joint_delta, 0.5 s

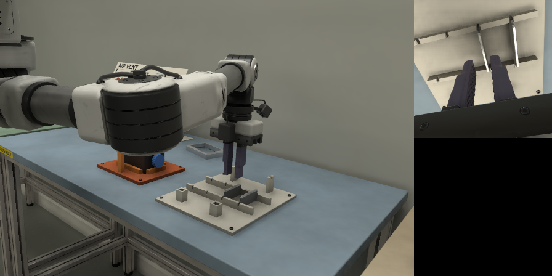R joints 94 92 -83 111 -85 96 22, 600 -288 77, 0 0 -100, -9 -100 0, 20. Torso joints 563. Base. Camera -67 -678 346, 79 56 -25, 58 -81 4

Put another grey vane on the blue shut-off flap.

R503488480504478485500500
